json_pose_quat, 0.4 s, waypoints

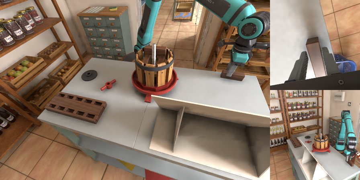R 718 360 40, 0 0 -100, -87 49 0, 32. Camera 1179 -123 508, -68 0 -74, 11 99 -10
{"arm": {"position": [0.718, 0.360, 0.040], "rotation": [0.001, 0.505, -0.863, 0.000], "gripper": 0.032}}

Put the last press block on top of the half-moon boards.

{"arm": {"rotation": [0.002, 0.505, -0.863, 0.000], "gripper": 0.025}}
